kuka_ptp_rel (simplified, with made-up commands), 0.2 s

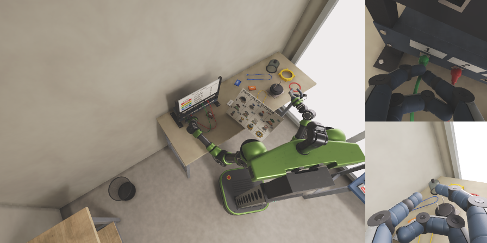R joints 25 0 140 57 -63 74, 571 -339 1237, 95 -27 -15, -30 -92 -24, 0, tips 0 -14 147, 12 22 147, -12 -22 98. L joints 36 14 91 -130 71 -103, 622 503 923, 56 28 -78, 60 -79 15, 0, tips 0 2 146, 12 -9 144, -12 20 99. Torso joints 648. Base. Camera -201 611 2552, 45 -3 -89, -15 -99 -5

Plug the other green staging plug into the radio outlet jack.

L: SET_index({index_x 0.0, index_y -12.1, index_z 2.8})
